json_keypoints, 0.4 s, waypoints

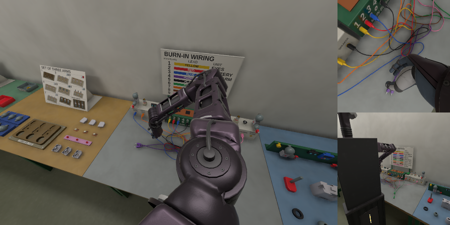R 392 -392 111, 72 3 -70, -68 -15 -71, 23, tips 13 21 104, 20 57 105, 5 57 105, -8 34 55, -18 33 50. Base. Head -60 46. Camera 91 -73 713, 35 -60 -72, -87 -50 0
{"arm": {"points": [306.1, -395.2, 194.7, 407.1, -388.4, 126.7, 377.3, -395.0, 95.7], "thumb": [12.8, 21.0, 104.5], "index": [19.6, 57.1, 105.4], "middle": [5.3, 57.2, 105.2], "ring": [-8.2, 34.3, 55.1], "little": [-17.6, 33.3, 49.9]}, "base": [0.0, 0.0, 0.000], "head": [-1.046, 0.804]}

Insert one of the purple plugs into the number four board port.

{"arm": {"points": [332.6, -403.7, 207.9, 413.6, -368.7, 123.8, 384.0, -388.2, 98.4], "thumb": [12.7, 20.9, 104.5], "index": [20.0, 57.7, 105.3], "middle": [5.2, 57.1, 105.3], "ring": [-8.3, 34.4, 54.3], "little": [-17.4, 33.3, 50.1]}, "base": [-0.1, -0.1, 0.000], "head": [-1.044, 0.805]}
